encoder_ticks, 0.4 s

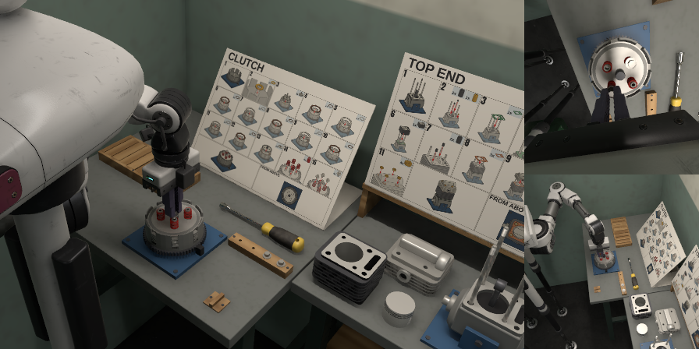R joints -68 95 88 144 -95 -87 -157, 525 -21 917, 0 0 -100, 99 -16 0, 9. Torso joints 640. Base. Camera -182 -522 1643, 74 33 -59, 45 -89 6
1272,3131,3044,3691,964,1055,261,9,640,0,0,2048

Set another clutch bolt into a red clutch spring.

1276,3125,3061,3691,982,1060,252,0,640,0,0,2048
